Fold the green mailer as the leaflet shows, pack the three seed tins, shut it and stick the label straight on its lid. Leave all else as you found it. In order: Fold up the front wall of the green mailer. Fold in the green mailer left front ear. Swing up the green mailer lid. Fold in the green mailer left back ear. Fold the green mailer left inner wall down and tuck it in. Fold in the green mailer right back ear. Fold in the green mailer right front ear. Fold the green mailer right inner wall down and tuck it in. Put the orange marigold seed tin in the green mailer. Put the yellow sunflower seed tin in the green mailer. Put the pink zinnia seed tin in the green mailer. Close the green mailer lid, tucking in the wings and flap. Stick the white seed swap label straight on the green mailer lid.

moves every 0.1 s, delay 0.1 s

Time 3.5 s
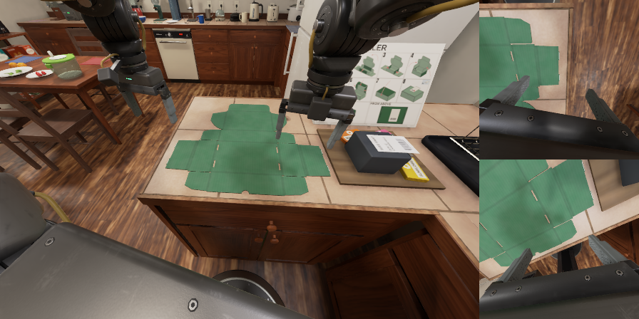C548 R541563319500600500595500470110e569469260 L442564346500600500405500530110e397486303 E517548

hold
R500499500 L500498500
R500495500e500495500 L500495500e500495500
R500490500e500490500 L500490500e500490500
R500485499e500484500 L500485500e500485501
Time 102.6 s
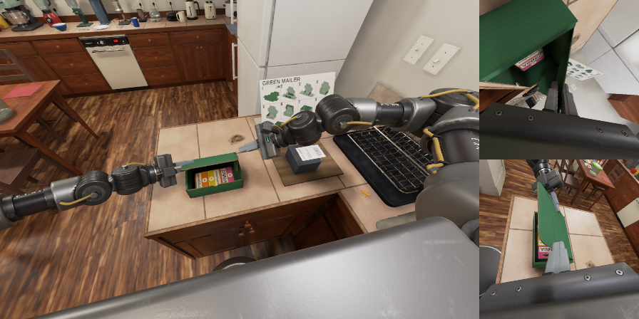C552 R498601337424564513477456587000e613549326 L458625340575536555487426566007e359576265 E488552

R443501483481506482500e406460536
R444505481481506482500
R444507480480505482500
R447506481482505484500
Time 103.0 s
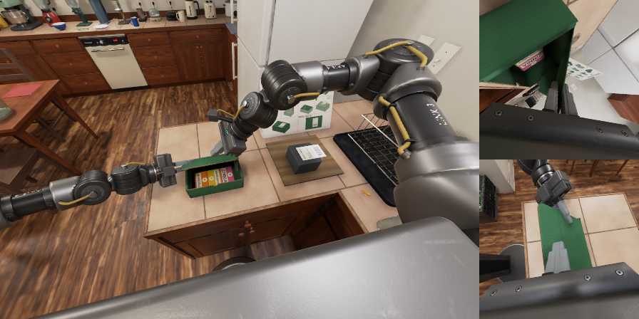C552 R471602328446584495478492597000e575536338 L458624340575536555487426566007e359575265 E488552

R466504488489504489500
hold
R500500500499500500500
hold
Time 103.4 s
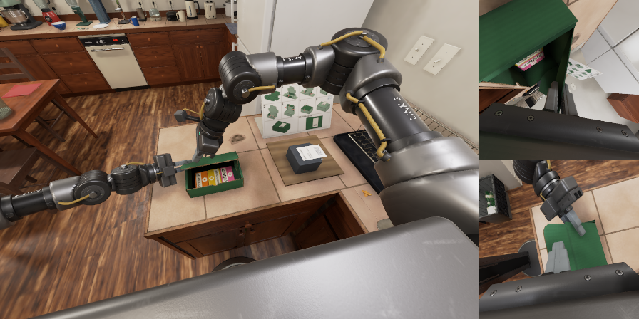C552 R466603326451587490480500598000e561534338 L457624340575536555487426566007e359575265 E488552

hold
R502511491506499501500 L500500500501500499500
R503524482512497502500
R504533482517498504500 L500500499
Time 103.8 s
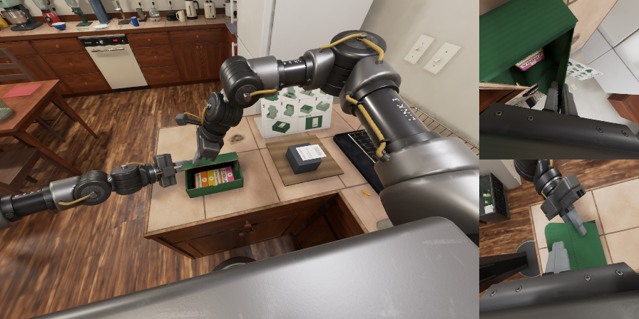C552 R467607323450587496479492597000e561536338 L458625340575536555488425566007e359576265 E488552

R504536489521499505500e489522502
R502536499523500505500e486524501 L501498501
R499532507523500505500e487527500 L500499501501499499500
R498529511522500505500 L500501499504499500500
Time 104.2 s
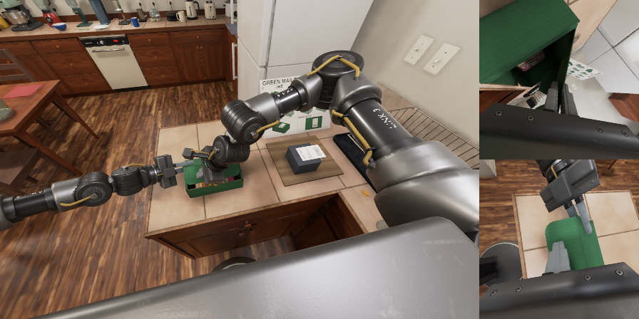C552 R466622322442578526480456588000e556546339 L458626339575536556488424564007e359576265 E488552

R498527512520500504500 L501503496507499500500
R499526509514500502500 L502507493512499501500
R500524506507500501500 L503510491516500502500
R501523502 L503513490519501503500
